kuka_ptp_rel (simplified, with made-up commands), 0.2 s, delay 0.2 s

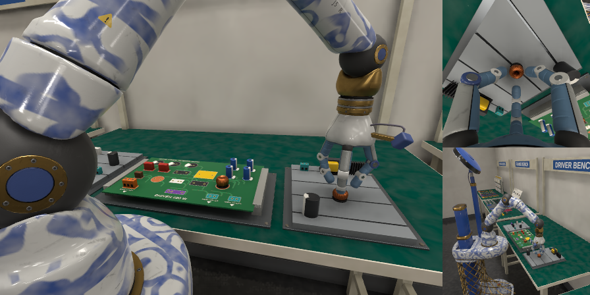R joints 14 35 -15 93 10 54 -158, 513 -203 58, -1 0 -100, -60 80 1, 37, tips 0 -27 146, 23 13 146, -23 13 146. Torso joints 478. Base. Camera 10 -267 299, 75 58 -33, 60 -80 -4

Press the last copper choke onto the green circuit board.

PTP_REL {A1 0.19, A2 0.67, A3 0.29, A4 0.67, A5 0.16, A6 -1.35, A7 -0.14}
GRIP(37.6)
